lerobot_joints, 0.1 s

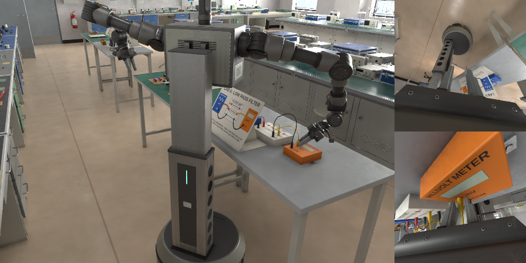R joints 56 74 -122 81 -35 46 -14, 206 -488 66, -23 69 -68, -95 -32 0, 22. L joints 43 119 -57 122 -71 38 -4, 178 531 372, -11 -43 -90, 97 -26 1, 30. Torso joints 915. Base. Camera -1416 -629 838, 83 38 -42, 41 -91 -1
{"right_j1.pos": 55.9, "right_j2.pos": 74.5, "right_j3.pos": -121.5, "right_j4.pos": 80.9, "right_j5.pos": -34.9, "right_j6.pos": 45.7, "right_j7.pos": -13.6, "right_grip.pos": 20, "left_j1.pos": 42.5, "left_j2.pos": 118.6, "left_j3.pos": -57.5, "left_j4.pos": 122.2, "left_j5.pos": -70.6, "left_j6.pos": 38.0, "left_j7.pos": -3.7, "left_grip.pos": 27, "t1.pos": 914.6, "forward.pos": 0.0, "left.pos": 0.0, "turn_left.pos": 0.0}

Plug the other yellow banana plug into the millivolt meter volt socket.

{"right_j1.pos": 59.0, "right_j2.pos": 76.8, "right_j3.pos": -121.6, "right_j4.pos": 82.7, "right_j5.pos": -38.4, "right_j6.pos": 44.1, "right_j7.pos": -14.8, "right_grip.pos": 20, "left_j1.pos": 42.7, "left_j2.pos": 118.8, "left_j3.pos": -57.8, "left_j4.pos": 122.3, "left_j5.pos": -70.4, "left_j6.pos": 38.0, "left_j7.pos": -3.8, "left_grip.pos": 27, "t1.pos": 914.6, "forward.pos": 0.0, "left.pos": 0.0, "turn_left.pos": 0.0}
